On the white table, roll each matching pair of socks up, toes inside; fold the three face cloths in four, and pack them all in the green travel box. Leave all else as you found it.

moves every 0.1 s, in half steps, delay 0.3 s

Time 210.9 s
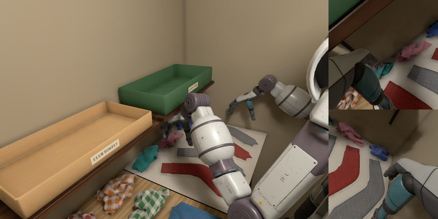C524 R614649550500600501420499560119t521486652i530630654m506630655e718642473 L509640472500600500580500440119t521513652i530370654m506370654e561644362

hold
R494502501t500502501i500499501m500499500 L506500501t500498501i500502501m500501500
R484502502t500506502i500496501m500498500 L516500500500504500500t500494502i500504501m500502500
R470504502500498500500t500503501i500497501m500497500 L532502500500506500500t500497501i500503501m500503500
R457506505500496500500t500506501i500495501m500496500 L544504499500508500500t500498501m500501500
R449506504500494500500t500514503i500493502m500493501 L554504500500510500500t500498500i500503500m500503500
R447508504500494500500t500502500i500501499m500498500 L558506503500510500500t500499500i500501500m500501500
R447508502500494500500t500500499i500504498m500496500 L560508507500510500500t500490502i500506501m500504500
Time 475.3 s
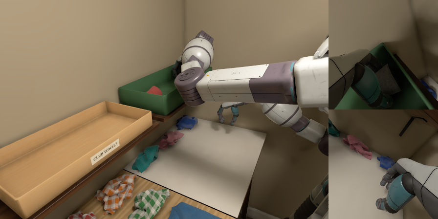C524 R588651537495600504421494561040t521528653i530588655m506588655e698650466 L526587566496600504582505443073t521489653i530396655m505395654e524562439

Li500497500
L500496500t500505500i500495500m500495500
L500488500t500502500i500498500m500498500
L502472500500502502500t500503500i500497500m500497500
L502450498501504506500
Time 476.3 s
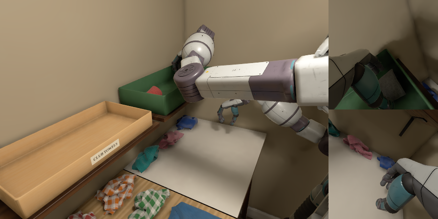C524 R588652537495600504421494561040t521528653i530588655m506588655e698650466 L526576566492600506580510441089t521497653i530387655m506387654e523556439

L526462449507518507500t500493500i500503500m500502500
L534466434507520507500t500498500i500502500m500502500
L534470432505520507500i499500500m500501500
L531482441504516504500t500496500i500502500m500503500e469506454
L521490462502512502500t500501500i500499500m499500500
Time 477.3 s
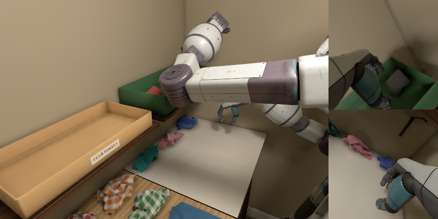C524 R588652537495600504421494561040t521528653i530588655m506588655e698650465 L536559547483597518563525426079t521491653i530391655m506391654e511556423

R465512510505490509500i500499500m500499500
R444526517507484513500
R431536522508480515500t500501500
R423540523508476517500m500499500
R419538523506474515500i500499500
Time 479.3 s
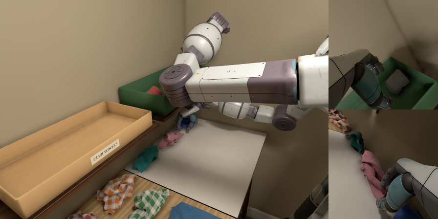C524 R521671554482598498403482485035t522530653i530585655m506585655e652632509 L536560548484597518563524426080t521492653i530392655m506391654e511556423

hold
hold
hold
R500502500
R502504500
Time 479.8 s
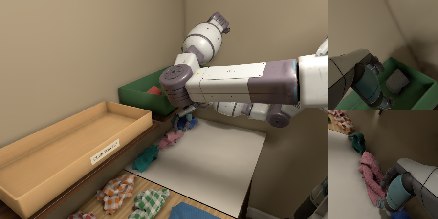C524 R519670554482598497403482481035t522530653i530585655m506585655e650631510 L536559548484597518563524426080t521492653i530392655m506391654e511556423

R502508498
hold
hold
hold
R498504500500498498500
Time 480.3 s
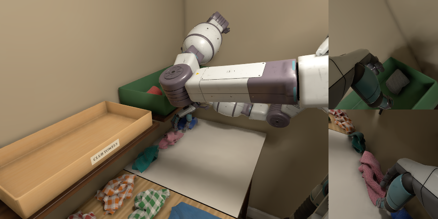C524 R519671554482598497403482482035t522530653i530585655m506585655e650631510 L536559548484597518563524426080t521492653i530392655m506391654e511556423

R498510500501496494500
R496514500501492492500
R494516497503492490500
R494520497503490488500
R492520497503490488500
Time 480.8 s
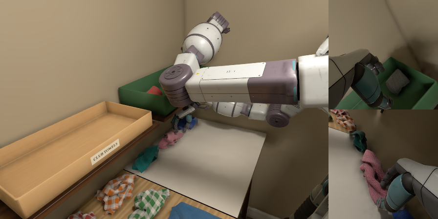C524 R518673554486599497403485479035t522530653i530585655m506585655e648630511 L536559548484597518563524426080t521492653i530392655m506391654e511556423

R494514499501492490500
R496512498501494492500
hold
hold
R502502500
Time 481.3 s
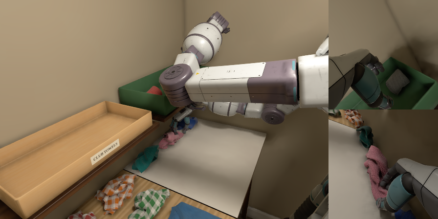C524 R517677553494600498404494472034t522530653i530585655m506585654e643627513 L536560548484597518563524426080t521492653i530392655m506391654e511556423

hold
hold
hold
R500504500
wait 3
R500504500i499501500
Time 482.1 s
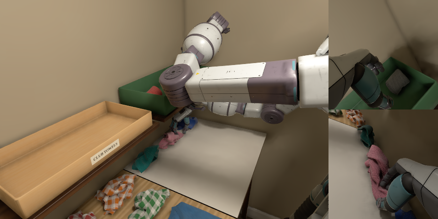C524 R517678554495600498404495471034t522530653i530585655m506585654e642627513 L536559548484597518563524426080t521492653i530392655m506391654e511556423

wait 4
Rt500501500i501500500
R500504502t500506499i501497500m500498500
Rt501510498i500495499m500497499
Rt501512497i500492498m500496498
R502504500t501509498m500496499
Ri500495499
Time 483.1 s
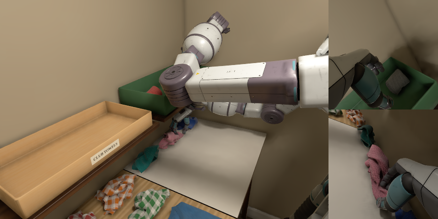C524 R517678554495600498404494471029t522535653i530584654m506584654e642627513 L536559548484597518563524426080t521492653i530392655m506391654e511556423

Rt500503500
Rt500502500i500497500m500499500
R502504500t500503500i500496500m500498500
hold
Rt500503499i500496499m500498500
R502504502t500503499i500496499m500497500
Ri500496499
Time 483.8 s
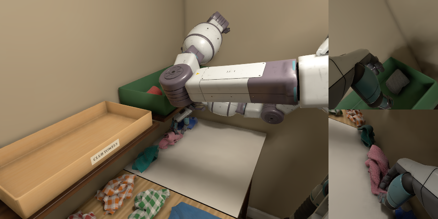C524 R518678553495600498404494471012t523545651i530577653m506578653e643627513 L536559548484597518563524426080t521492653i530392655m506391654e511556423

R504504502
Rt500503500i500496500m500499500
Rm500499500
Ri500496499
R502506500t500504500i500495499m500498500
Rt500504499m500498500
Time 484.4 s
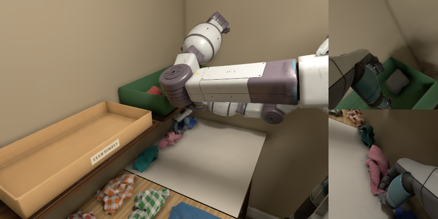C524 R518678554495600498404494471007t523548651i530575654m506575653e643627513 L536559547484597518563524426080t521492653i530392655m506391654e511556423

Ri500495499m500498500
Rt500504499i500494499m500498500
Rm500498500
R502504500t500504499i500493498
Rm500498500
Rt500505499
R502506502
Ri499494498m500498499
Ri499493498
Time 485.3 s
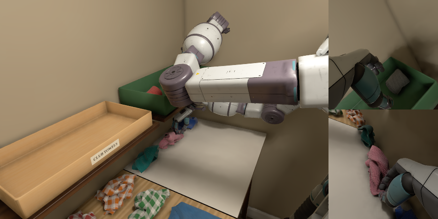C524 R518678554495600498404494471002t522550651i530573654m506571654e643627513 L536559547484597518563524426080t521492653i530392655m506391654e511556423

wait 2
R504500500500502502500t501505498
R508492501499504506500
R514486498497506512500
R515476494496508514500m500498500
R522476486496510514500
R524476483499512512500
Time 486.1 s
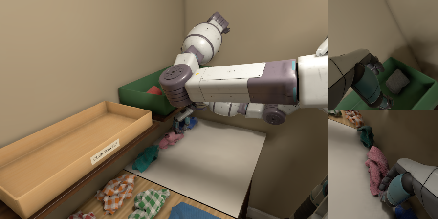C524 R519676554491600497404490474000t522550651i529571654m506570653e647629512 L536560548484597518563524426080t521492653i530392655m506391654e511556423

R531480475499512510500
R533482474497514510500
R538484468497516508500
R540486465497518506500
R536488466500516504500t501505499
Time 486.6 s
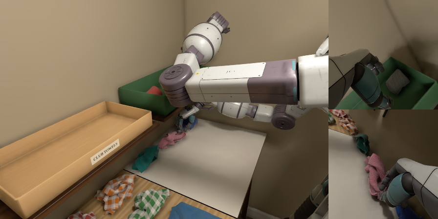C524 R525670549480598497403480483000t522550651i529571654m506570654e659635507 L536559548484597518563524426080t521492653i530392655m506391654e511556423

R527492473500512502500
R516498486500508500500
Ri500494498
Rt501506498m500498499
Ri500494499
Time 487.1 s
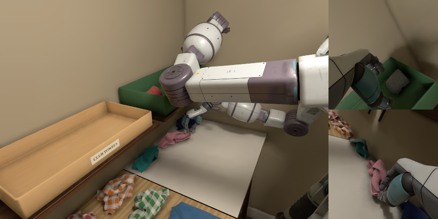C524 R533667542477597499403477495000t521550651i529571653m506570654e670640499 L536559547484597518563524426080t521492653i530392655m506391654e511556423

hold
B497501500
B487506500
Rm500498499 B472512500
Ri500495498 B457518500
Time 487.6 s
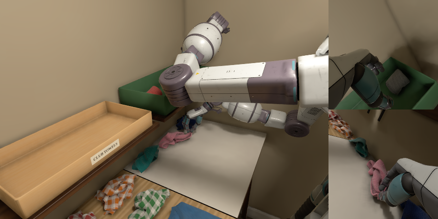C524 R533668542477597499403477496000t521550652i530569654m506570653e671640499 L536559548484597518563524426080t521492653i530392655m506391654e511556423

B449522500
B447523500
B453520500
B464515500
B480508500
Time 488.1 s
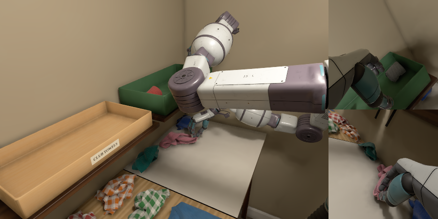C524 R544667522477597499403477495000t521550651i530569654m506569653e681640480 L547558528484597518563524426080t521492653i530392655m506391654e521556404

hold
hold
hold
hold
hold
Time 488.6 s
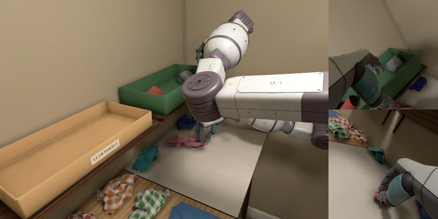C524 R549667513477597499403477496000t521550651i530569654m506569653e687640471 L552559519484597518563524426080t521492653i530392655m506391654e527556395

hold
hold
hold
hold
hold
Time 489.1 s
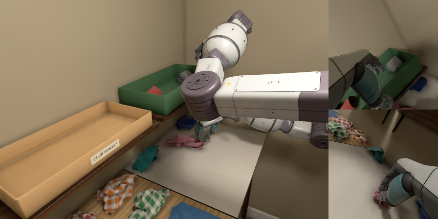C524 R549667513477597499403477496000t521550651i530569654m506569653e687640471 L552559519484597518563524426080t521492653i530392655m506391654e527556395

L500498496i500499500
R504496496 L498494480i500501500m500501500
R507494495500502500500 L494496463502502498500t500499500m500502500
R511494491 L489498440502506496500t500498500i500500499m500501500
R514494488500504502500 L487502422502506496500t500494500i500502500m500502500
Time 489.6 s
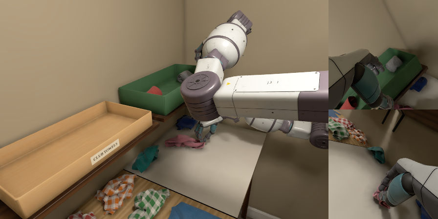C524 R549667513477597499403477496000t521550651i530569654m506569653e687640471 L552559518484597518563524426080t521492653i530392655m506391654e526556394

R516492486 L484502414503506494500t500498500e465522419
R518492486500504500500 L486502414505506493500t500498500i500503500m500502500e468522416
R518488488500504500500 L486502418505506493500t500501500i500501500
R518492488500504500500 L487506420505504493500t500498500i500501500
R515488490500504500500 L487506424505504491500t500494500i500503500m500502500
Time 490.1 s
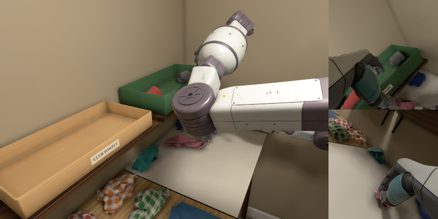C524 R552665511476597500403476498000t521552651i530567653m506569653e691642469 L549559500488597522560525424074t521488653i530394655m506394655e518561377

R513486489500504500500 L487504426505504491500t500498500i500503500m500503500
R514486488500504500500 L487506426505504491500t500498500m500502500
R514488488500504500500 L487512426507502491500t500501500e488524412
R514484488500504500500 L486522428507502489500i500501500m500502500e493530403
R514482488500504500500 L484532428510502487500t500500499i500502500e500536395
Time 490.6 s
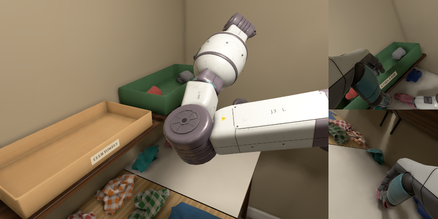C524 R556662508476597501403476502000t521552651i530567653m506569653e695643466 L546560482495596528559525423068t521485653i530397655m506397655e514568356

R512476487 L482542427512502485500t500498500m500501500
R514478488500504498500 L482554427512500485500t500494500i500504500m500502500
R511474489 L484560430512500485500t500499500i500501500m500501500
R511472489500504500500 L486562434514500486500t500496500i500503500m500502500
R511472491 L489570438514500484500t500501500i501500500m500502500
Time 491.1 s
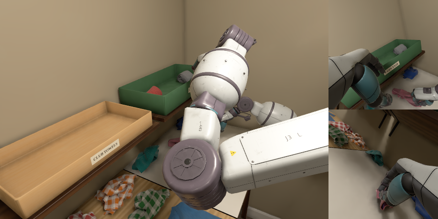C524 R560658504476597502403476505000t521552651i530567653m506569653e698644464 L542569464506593537561526425064t522483653i530400655m506398655e514578329

R509470489500504500500 L495572443514500484500i500501500
R509466491 L500570450514500484500t500501500m500502500
R507464491500504500500e495502493 L505570456514500484500t500499500i500501500e546520399
R507462493500504500500 L511572461514500484500t500497500i500502500e548518405
R507458491500504500500 L519576462516500484500t500494500i500504500m500502500e553518410
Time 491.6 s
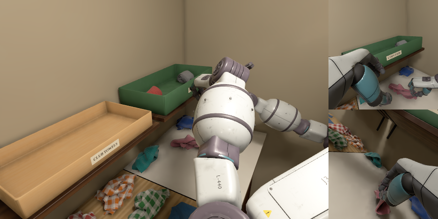C524 R562650502475597502403475508000t521552651i530567653m506569653e699644463 L541585449518586547564526428061t522482653i530401655m506401655e524588299

R507454493500504500500 L523586460518502482500t500499500i500501500m500501500e559522410
R507446493500506500500 L527592461520502480500t500497500i500503500m500503500
R507440493500506500500 L527598461521502478500t500501500i500501500
R505434495500506502500 L527596461520502480500
R505432495500506502500 L527592463518502482500
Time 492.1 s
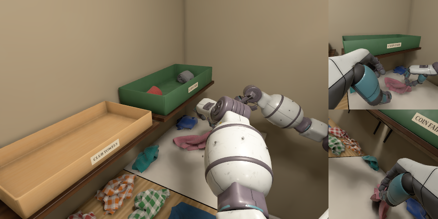C524 R564639500475597503404475511000t521552651i530567653m506569653e697644463 L545604440530575559568527431055t522479653i530404655m506403655e537593276

R505434495500506502500 L526586469518502482500t500499500i500501500m500502500
R503428494 L521572474516502484500t500497500i500503500
R500428496500506502500e466492518 L516558480512502487500t500499500i500501500
R498428496500506502500e460492517 L509536489507500493500t500498500i500502500
R498430496500506502500e460490517 L505520495t499500500i500499500
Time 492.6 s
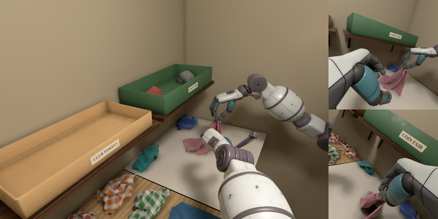C524 R565622498473596505405473516000t521552651i530567653m506569653e693642468 L552626431542559569571527434052t522478653i530406655m506406655e552599262

R498426498502506502500e459484525
R500424498502506502500e458482527 Li500499500
R498426498500506502500e454482529
R498424496500506502500e452480529
R496420496502506504500e448476530
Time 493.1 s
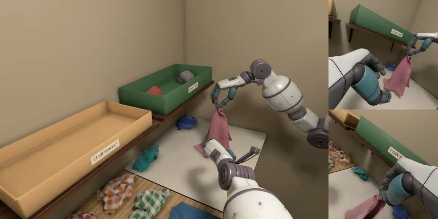C524 R565603497471596507407471521000t521552651i530567653m506569653e683639473 L554630430544555571572526435050t521477653i530406655m506407655e555600260

R497416494502506504500e446472532
R497418494502506504500e444470532
R496416496502504504500e442466531
R498430496502504502500
R498448498500504502500
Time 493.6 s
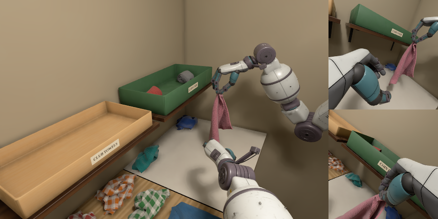C524 R564583496469595509409467526000t521552651i530567653m506569653e670633480 L554630430544555571572526435050t521477653i530406655m506407655e555600260

R498472498
hold
hold
hold
hold
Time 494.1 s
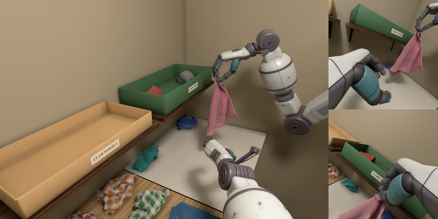C524 R563572495467594510410466528000t521552651i530567653m506569653e662628485 L554631430544555571572526435050t521477653i530406655m506407655e555600260

hold
hold
R500498502 L502498498
R500496502
hold
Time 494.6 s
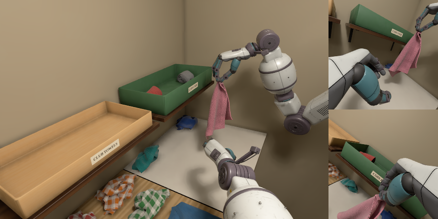C524 R563572496467594510410466528000t521552651i530567653m506569653e662628485 L554630430544556571571526435050t521477653i530406655m506407655e555600260

hold
hold
hold
hold
L500498500
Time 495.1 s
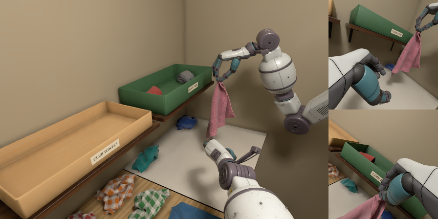C524 R563572496467594510410466528000t521552651i530567653m506569653e661627485 L554630429544556571571526435050t521477653i530406655m506407655e555600260

hold
hold
hold
hold
hold
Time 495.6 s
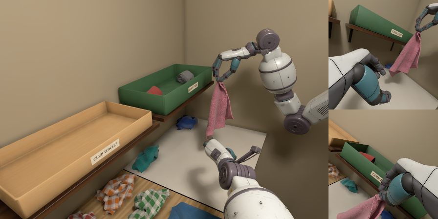C524 R563572496467594510410466528000t521552651i530567653m506569653e661627485 L554630429544556571571526435050t521477653i530406655m506407655e555600260

hold
hold
hold
hold
hold
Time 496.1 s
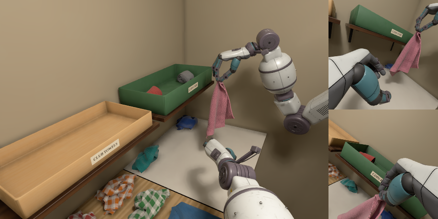C524 R563572496467594510410466528000t521552651i530567653m506569653e661627485 L554630429544556571571526435050t521477653i530406655m506407655e555600260

hold
hold
hold
hold
hold
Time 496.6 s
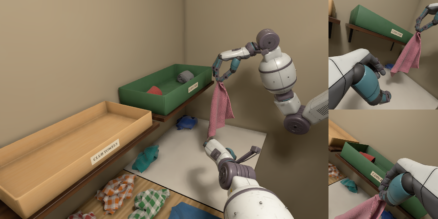C524 R563572496467594510410466528000t521552651i530567653m506569653e661627485 L554630429544556571571526435050t521477653i530406655m506407655e555600260

hold
hold
hold
hold
hold
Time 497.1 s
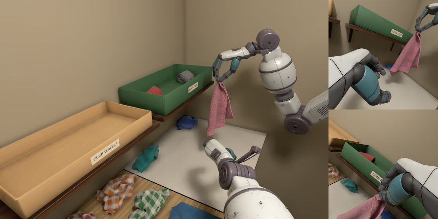C524 R563572496467594510410466528000t521552651i530567653m506569653e661627485 L554630429544556571571526435050t521477653i530406655m506407655e555600260

hold
hold
hold
hold
hold
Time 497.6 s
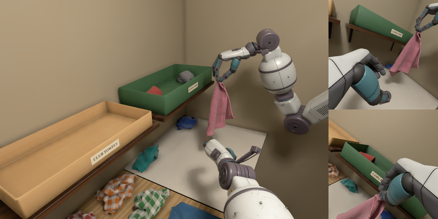C524 R563572496467594510410466528000t521552651i530567653m506569653e661627485 L554630429544556571571526435050t521477653i530406655m506407655e555600260

hold
hold
hold
R498502500500504500500 L503498508500498498500
R496502500500508500500 L504496515500494496500t500499500i500501500
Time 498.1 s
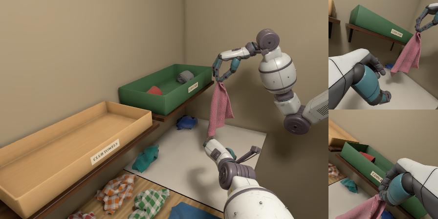C524 R563572496467594510410466528000t521552651i530567653m506569653e661627485 L554630429544556571571526435050t521477653i530406655m506407655e555600260

R494504497500512500500 L509492525501490494500m500501500
R495504495502516500500 L510490531501488492500i500502500
R495506495502518500500 L512488536503486490500i500501500
R494506497500520500500 L512490536503484490500t500499500i500501500m500501500
R494506497500520500500 L512488536503484490500e557574543
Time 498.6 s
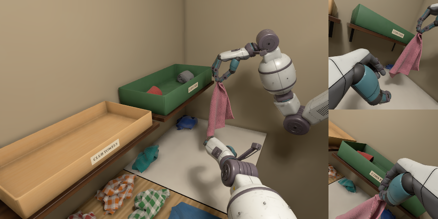C524 R562573496468594513413466535000t521552651i530567653m506569653e660628484 L555629434542554573576524439049t521476653i530407655m506407655e561609264

R495506495500520500500 L512488536501484492500i500501500m500501500e553568547
R492506497502518500500 L512488536501484492500t500497500i500503500m500501500
R492506497502518500500 L512488538501484492500t500499500i500501500
R494506497502520500500 L514488536501486490500t500496500i500502500m500501500
R495506495500520500500 L514488536501486490500t500499500i500499500
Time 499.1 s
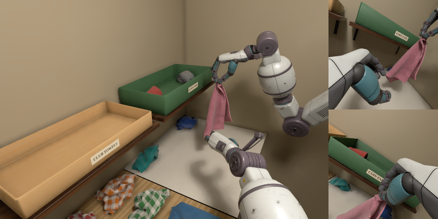C524 R561574495470594518420465549000t521552651i530567653m506569653e657629482 L558626443536549579585518450046t521475653i530409655m506408655e574626274

R492506497500520500500 L512488536503484490500i501500500
R492506497500518500500 L512490538503484492500i500501500m500501500
R494506497500518500500 L514490538501484492500i500501500
R494506497500518500500 L514488536501486492500m500502500
R492506497502520500500 L514488536501486490500
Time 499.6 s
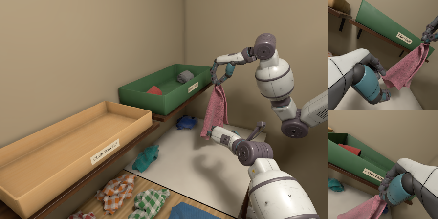C524 R559576495473594523429465561000t521552651i530567653m506569653e654629479 L561623452530545584592511462043t521473653i530410655m506409654e589641289

R492508497502520500500 L512490536501486490500t500499500i500501500
R493506495500518500500 L514490536501484490500
R494506497500518500500 L512490536501486492500e557524565
R496504498500516500500 L511490529501488492500e544516554
R496502498502512500500 L507492523502492496500e532510540
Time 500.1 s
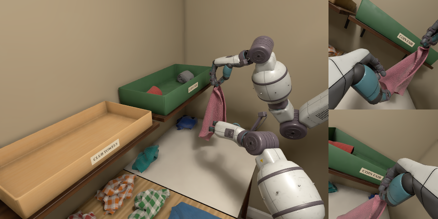C524 R558577494477593527440464572000t521552651i530567653m506569653e650629477 L564620461522542588596504474041t521473653i530412655m506411654e605650306

R496502498 L505496511500494498500e521506523
Le509504509
hold
hold
hold
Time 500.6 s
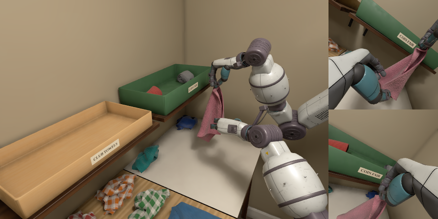C524 R557578494479593530447464576000t521552651i530567653m506569653e647629476 L565618466518541590598500480041t521473653i530412655m506411654e612652315

hold
hold
hold
hold
hold
